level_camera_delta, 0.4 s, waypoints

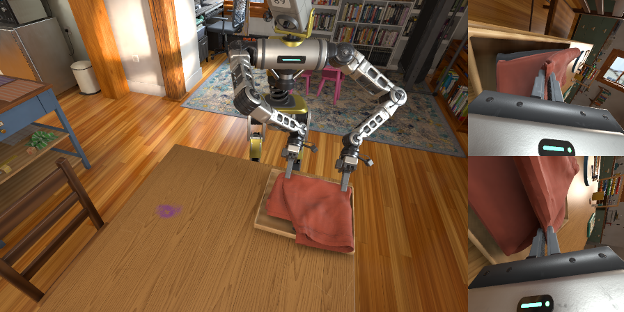R 226 760 748, -26 58 -77, -18 -81 -56, 7. L 437 761 677, -26 59 -77, -19 -81 -56, 8. Base. Camera 840, 0 66 75, 100 0 0

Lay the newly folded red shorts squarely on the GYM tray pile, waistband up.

R508517524499500501498 L509516524503500499497
